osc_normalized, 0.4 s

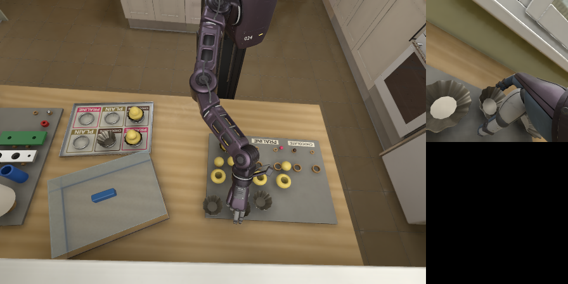R 683 -363 36, 13 7 -99, 74 -67 5, 80, tips 13 -7 104, 20 85 106, 5 86 105, -8 33 55, -18 33 50. Base. Camera 754 -566 770, -40 28 -87, 46 89 7

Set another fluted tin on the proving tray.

[-0.001, 0.000, -0.006, 0.000, 0.000, 0.000, -0.62, -0.004, 0.093, 0.009, -0.001, -0.060, 0.001, 0.000, -0.079, 0.002, 0.000, 0.000, 0.000, 0.000, 0.000, 0.000, 0.000, 0.000, 0.000]
